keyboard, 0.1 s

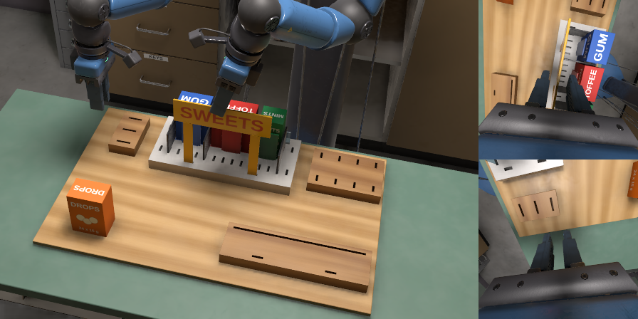R -246 924 1113, 0 100 0, -22 0 -98, 20. L 6 859 1039, -27 96 4, 22 2 98, 31. Base. Camera 1078, 3 70 72, 100 -5 0

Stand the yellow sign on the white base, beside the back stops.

L> d14 r12 s3 k2 j2 z40
